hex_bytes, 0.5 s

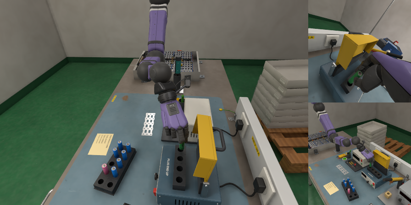R 73 469 428, 13 99 -6, 20 -8 -98, 11, tips 15 35 121, 24 61 123, 6 60 122, -8 29 64, -17 31 57. Base. Camera 643, -3 59 81, 100 5 0

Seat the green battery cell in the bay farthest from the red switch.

7E07CF843800800800FFF800800800800800800800800800800800800800800800800800800
